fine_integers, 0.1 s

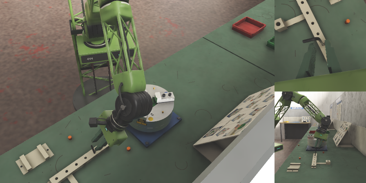R 911 -114 77, -5 -57 -82, -95 -23 21, 23. Base. Camera 1393 -103 838, -67 19 -72, 25 97 2
91101,-11400,7743,20824,-15430,4284,2287,0,0,0

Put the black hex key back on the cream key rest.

90992,-12293,6443,20818,-15435,4281,2276,6,-9,-2
